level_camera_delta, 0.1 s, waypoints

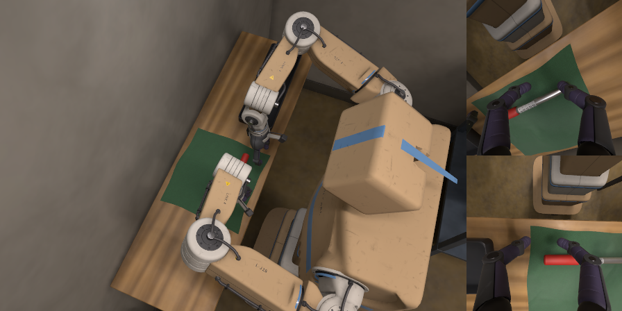R 93 1120 533, 15 98 -9, -38 -3 -92, 44, tips 0 -31 146, 0 30 146. L 3 1124 357, 9 100 2, -77 8 -63, 44, tips 0 30 146, 0 -30 146. Base. Camera 1179, -1 90 43, 100 1 0

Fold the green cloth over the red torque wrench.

R499504495499500501501t500499500i500500500 L502502476491470496499t500500500i500500500 B500500500
